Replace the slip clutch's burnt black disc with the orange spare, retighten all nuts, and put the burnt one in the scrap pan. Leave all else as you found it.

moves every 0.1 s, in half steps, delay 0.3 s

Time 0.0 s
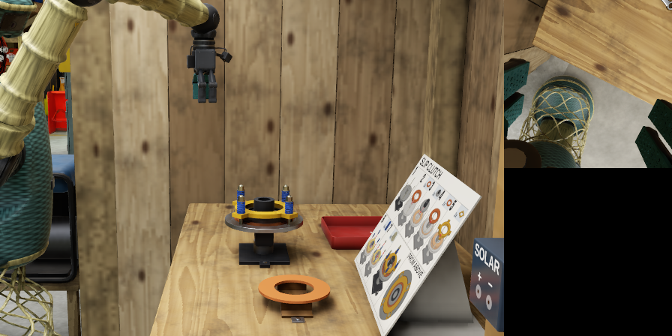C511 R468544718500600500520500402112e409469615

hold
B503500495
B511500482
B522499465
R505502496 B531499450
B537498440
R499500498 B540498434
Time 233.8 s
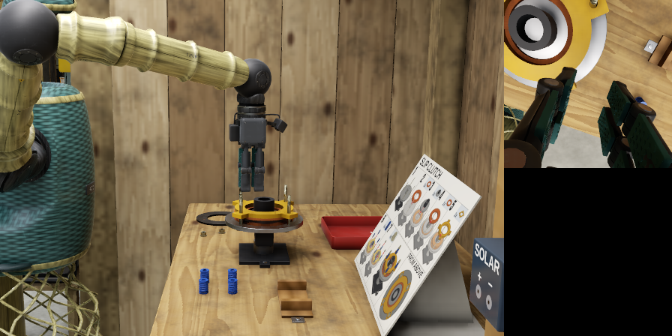C511 R499579606500600501515501401036e400499547

R437588441498478501500e441572442
R455604457498484501500e466564458
R472610474498490501500e488554471
R487592488
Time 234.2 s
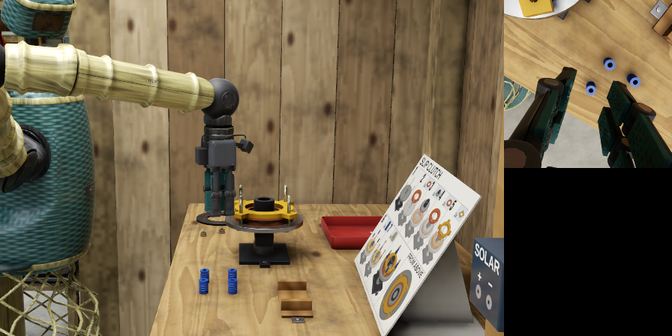C511 R482592590501600500535500406036e382513531

R495566497
R496534501
hold
hold
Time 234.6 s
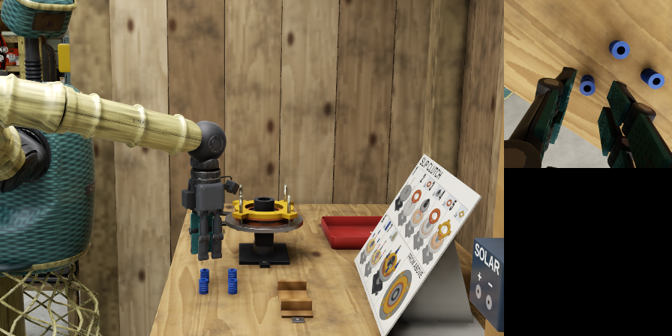C511 R477613585500600500540500408036e378524524

hold
R500516500
R500534500
R500540500e509516495
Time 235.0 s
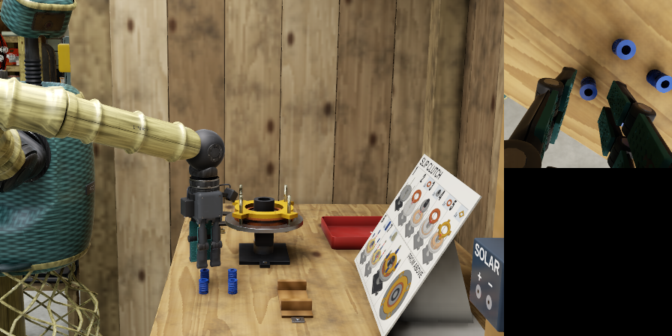C511 R476615585500600500540500408036e378525524

R500532500
R498518501
hold
hold
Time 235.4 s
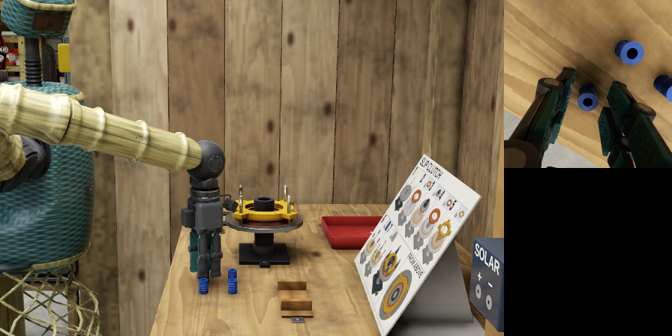C511 R477622585500600500540500408036e380527524

R500498500500500500464
hold
hold
hold
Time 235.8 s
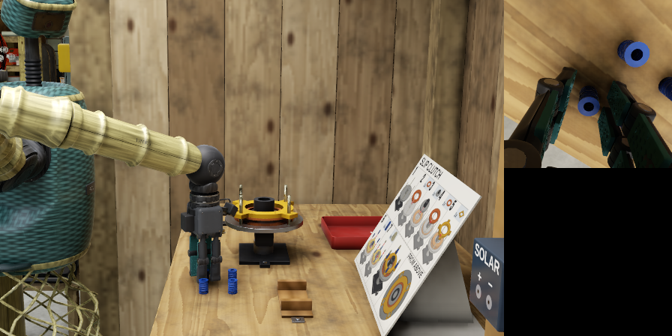C511 R476624585500600500540500408036e381527523

hold
hold
R500474503
R501444504
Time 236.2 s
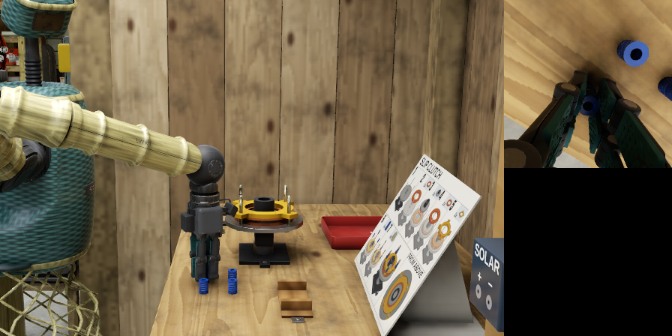C511 R476624585500600500540500408015e381528523

R503414513e485474508
R507398526e493464514
R513394542e508450525
R518398556e522440534
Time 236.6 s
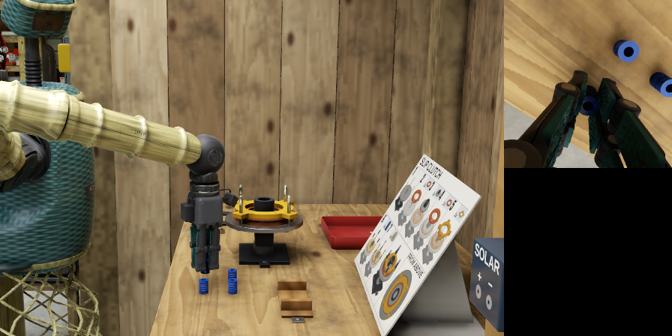C511 R477616585500600500540500408014e379526524

R521408569
R526416581
R528430590
R531442598e556444557
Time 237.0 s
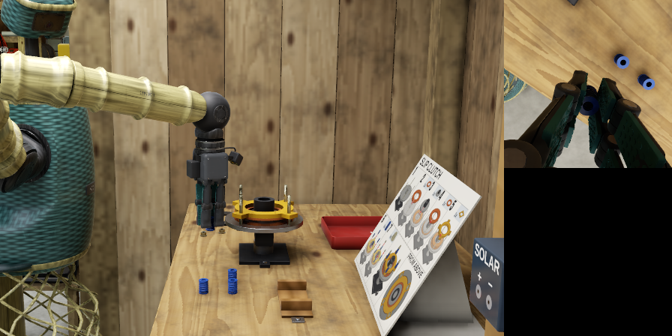C511 R480594595500600500540500408014e380516528

R532454603502498499500e561452561
R534464606e564452566
R534474608e565456571
R533488610e568466574
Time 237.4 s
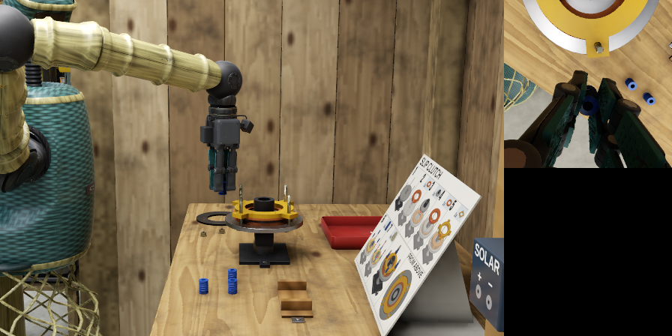C511 R486579614500600499540499408014e391501541

R529510594e563478562
R524524572e552490547
R513530539
R503530513
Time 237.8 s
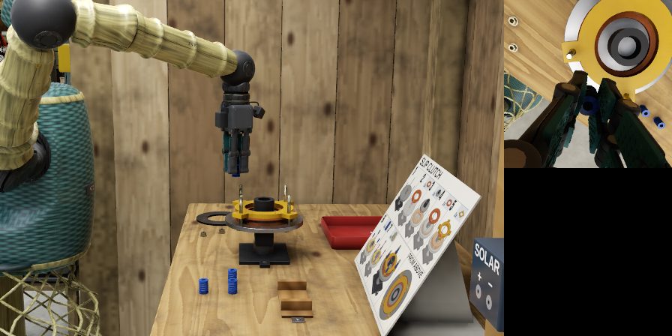C511 R493575637500600499541499409014e405492556

R500528500
R500524500
R500514500
hold
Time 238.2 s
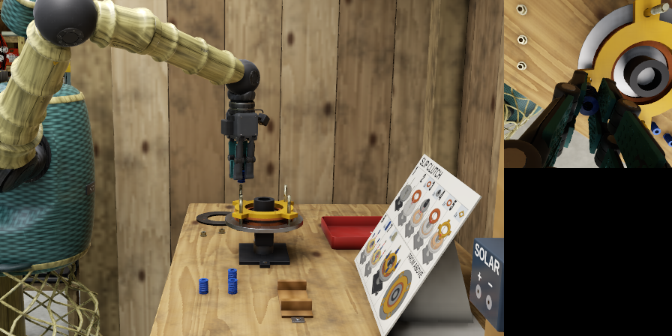C511 R495581645500600500541500409014e413491564

hold
hold
hold
hold
R503500500
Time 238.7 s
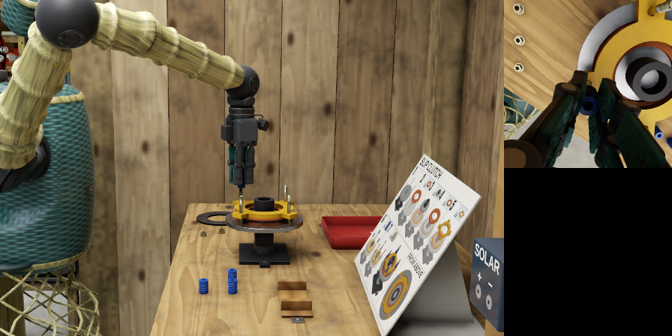C511 R495584644500600500541500409014e414491563

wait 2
R500514500
R500526500e510512496
R500530500
R500524500
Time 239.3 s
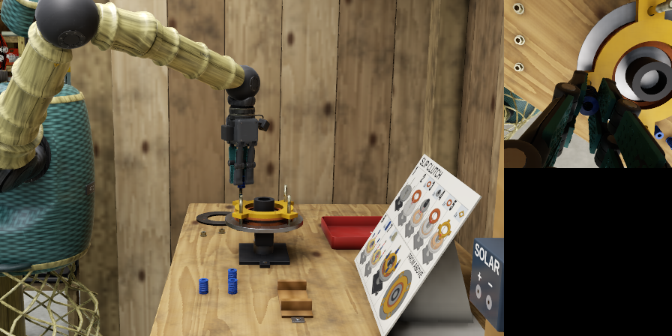C511 R495584644500600500541500409014e414491563

R500514500
hold
R500516500
hold
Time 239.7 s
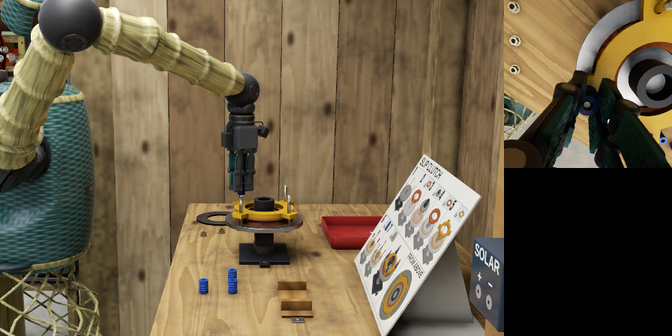C511 R495588644500600500541500409014e415493563

R500514500
R501512502
R503508500
R501506502
R500506503
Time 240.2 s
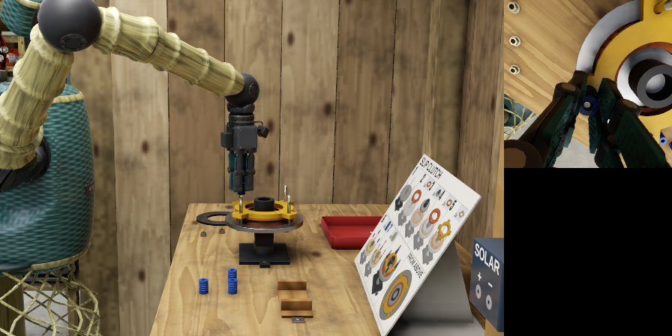C511 R495588644501600500541500409014e415493563

hold
R497506503
R497506500
R499506498
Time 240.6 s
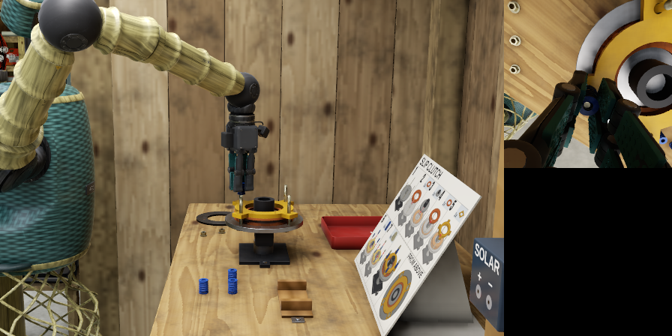C511 R495588644500600500541500409014e415493563

R502500496
R503498497
R504498499
R506498500
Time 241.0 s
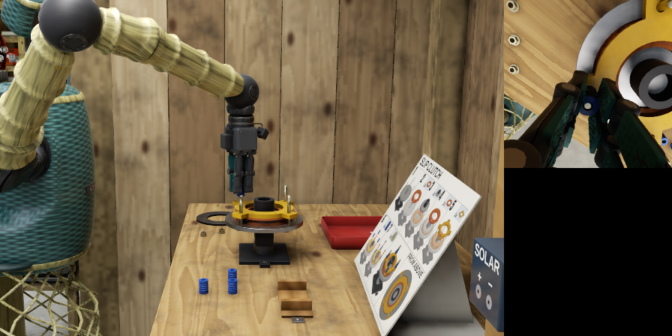C511 R495589644500600500541500409014e415493563

R505498503
R504498505
R501498502
hold
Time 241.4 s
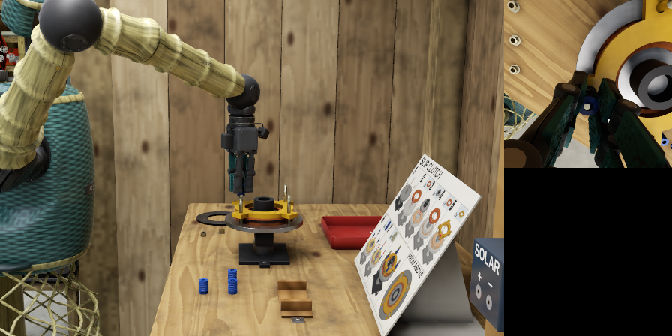C511 R495589644500600500541500409014e416493563

hold
R500514500
R500526500
R501520502e509510498
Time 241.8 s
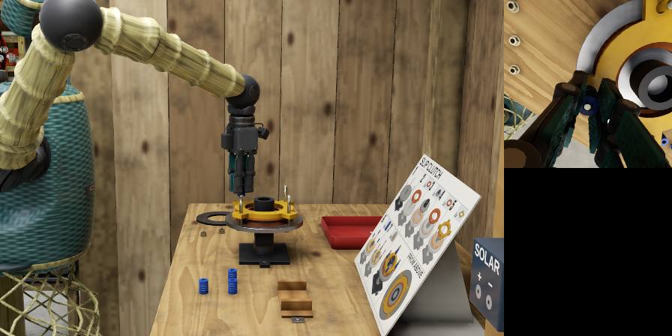C511 R495589644500600500541500409014e416493563

R500506500500500500519
hold
hold
hold
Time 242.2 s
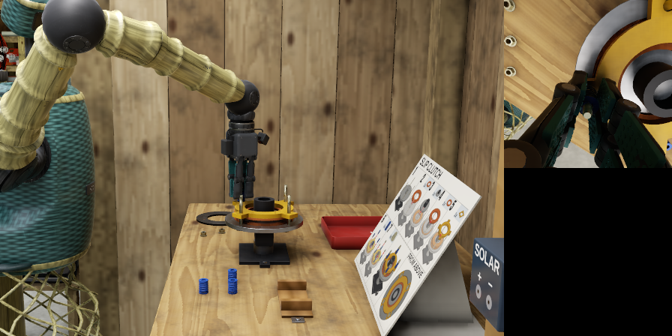C511 R495593644500600500541500409014e417494563

hold
hold
R501476502
R500454500
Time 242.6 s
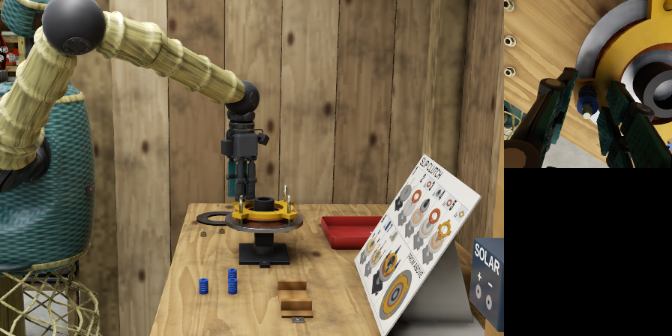C511 R495593644500600500541500409034e417494563

R498442494
R494446481e473494484
R488460447e457508460
R479478409e440520438
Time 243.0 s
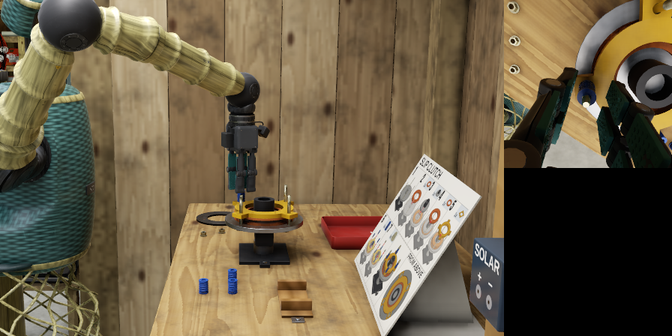C511 R495587644500600500541500409034e415493563

R473492391e431530428
R472500386e428538427
R473508388e432544432
R473514388e432546435
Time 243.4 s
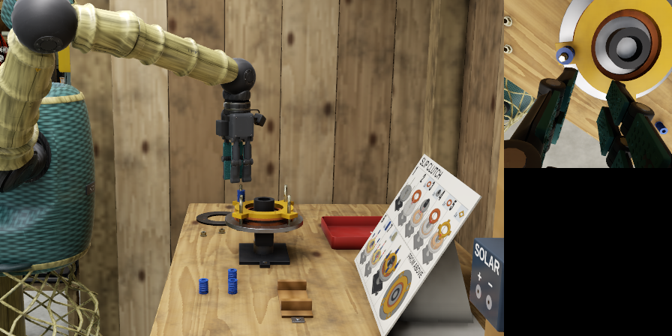C511 R492579630500600500541500409034e406494555

R472524386e435552438
R473532388e436556442
R474540392e440562447
R475550399e445566450
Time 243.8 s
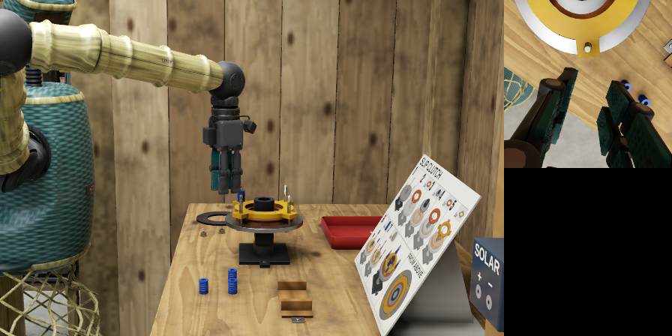C511 R486581606501600501541501409034e390503539

R476562406e450564456
R479576415e459564462
R486590435e475558471
R490598455e489550478
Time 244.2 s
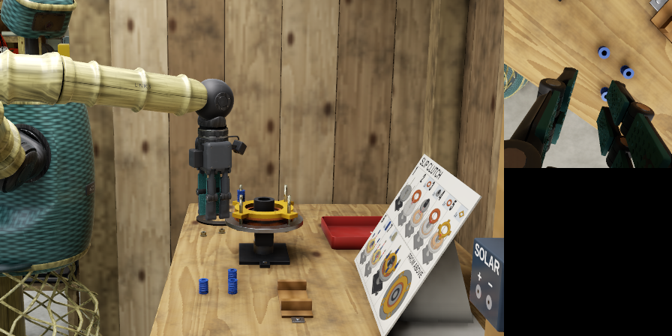C511 R481591583500600501541501409034e377517527

R494582478e499532487
R496558493e506518495
R500528500e504508499
hold
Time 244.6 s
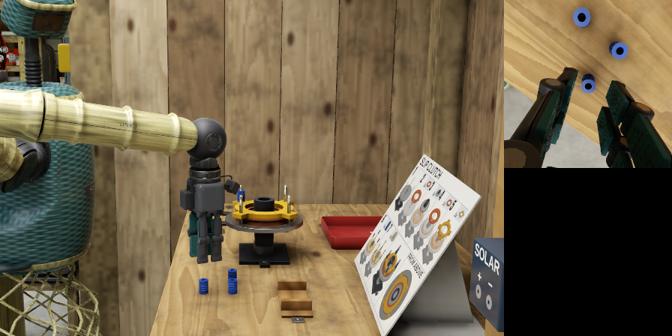C511 R478610570500600501541501409034e370530520

hold
hold
hold
hold
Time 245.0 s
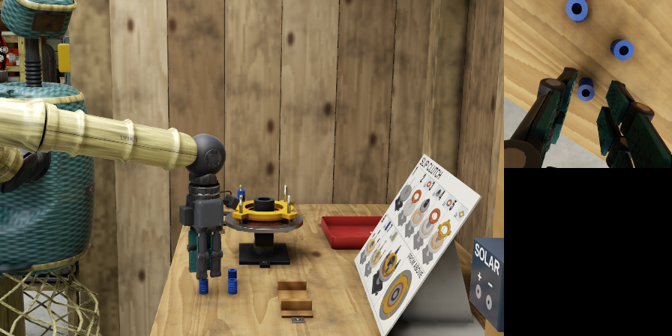C511 R477616569500600500541500409034e371532520

R497518503500502500500
R495536504
R495540504
R498532501
R500518503
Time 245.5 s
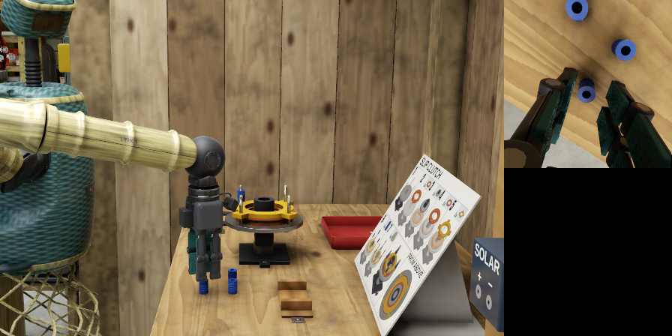C511 R477618570500600500540500408034e371532520

hold
hold
R500498500500500500467
hold
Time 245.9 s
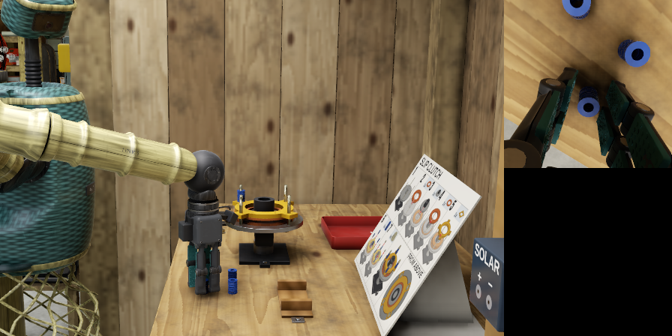C511 R477624570500600500540500408034e373534519

hold
hold
hold
hold
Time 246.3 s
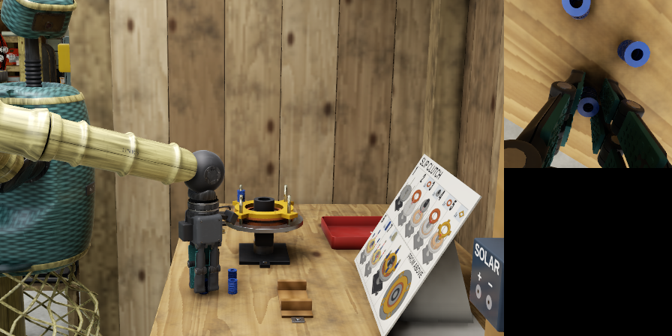C511 R477624570500600500540500408015e373534519

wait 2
R500470503e494498500
R502438506e491488502
R510408520e499466511
R520396535e517448522
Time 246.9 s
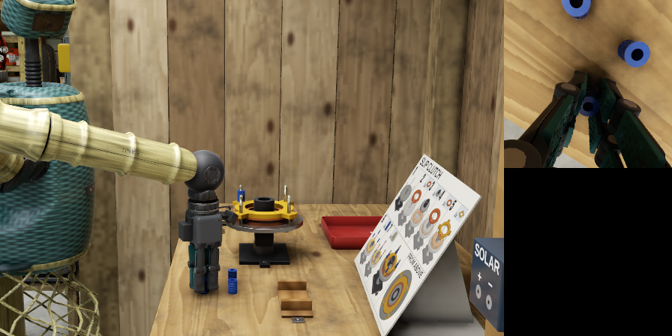C511 R477624570500600500540500408015e373534519

R532396552e535434533
R540402566e548426543
R547416581e561426551
R554428588e569430557
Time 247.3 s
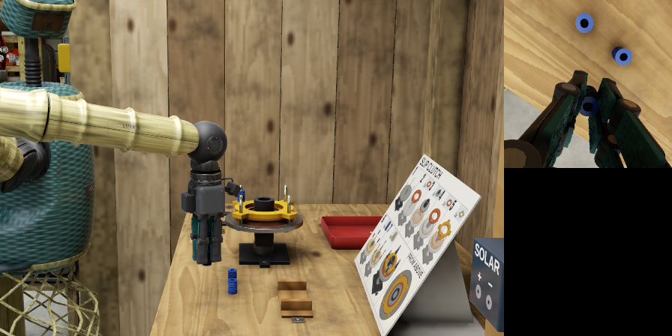C511 R479607574500600500540500408015e373527522

R558440593e573436561
R559448597e577442566
R562458600e579450569
R563464602e579458572
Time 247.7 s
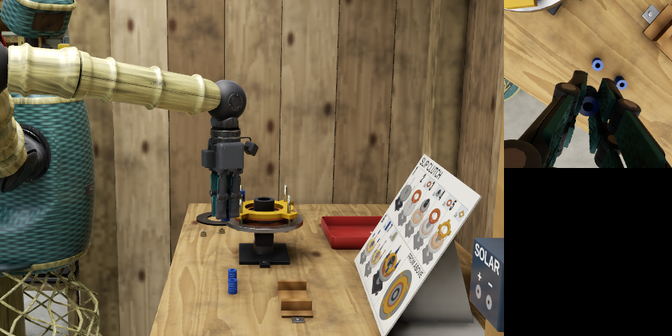C511 R489588590500600500540500408015e385512532

R564472603e580464576
R564478606e580470579
R564486606e580478582
R566496605e580486582
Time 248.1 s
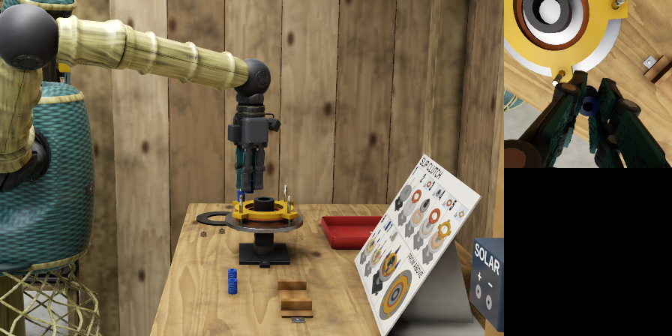C511 R502578611500600500540500408015e402500548

R559510594e573494574
R549522580e561502561
R528528547e540508534
R512530516
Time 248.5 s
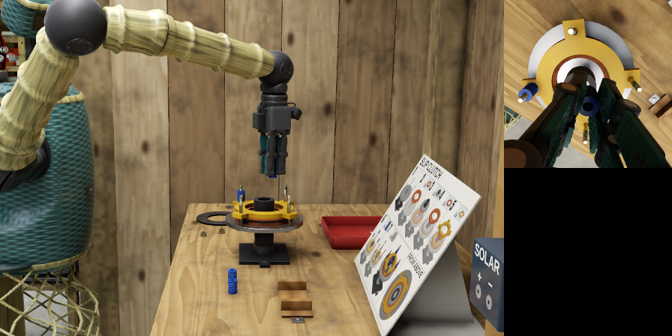C511 R516575634499600500540500408015e420494566

R502530499
R500526497
R500514500
R500504500
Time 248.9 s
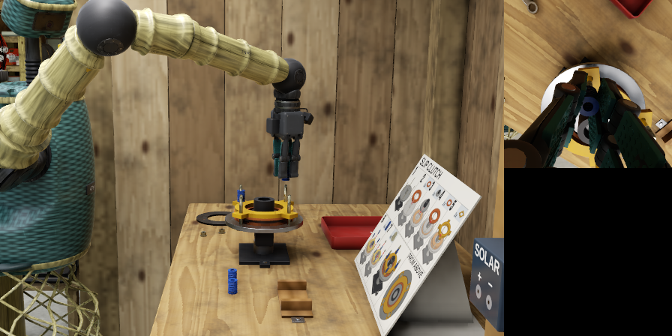C511 R523580645500600500540500408015e430495575

hold
hold
R500512500
R500524500
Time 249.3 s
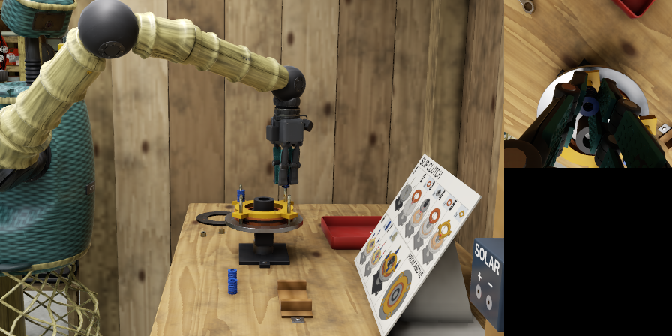C511 R523584645500600500540500408015e430496574

R500530500
R500526500e507514496
R500516500
hold
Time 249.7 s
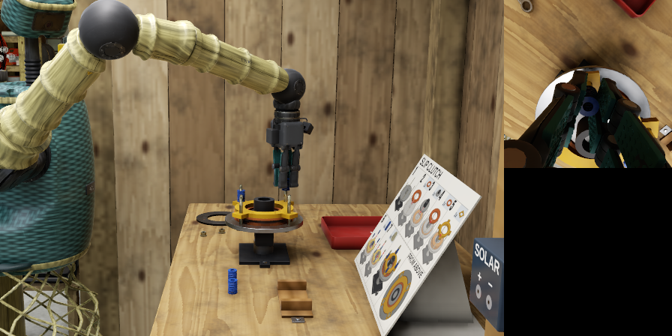C511 R523587645500600500540500408015e431497574

hold
hold
R500508500
R500518500
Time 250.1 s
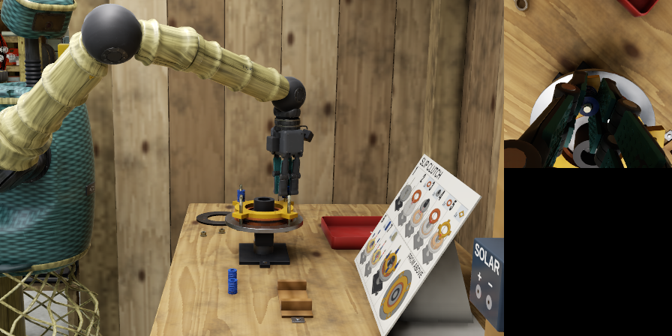C511 R523590645500600500540500408015e432499574

hold
R498504501500500500519
hold
R500500500
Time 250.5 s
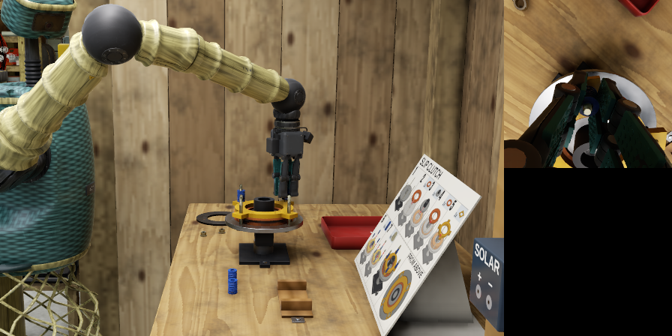C511 R523592645500600500540500408015e433499574

hold
hold
hold
R500476500
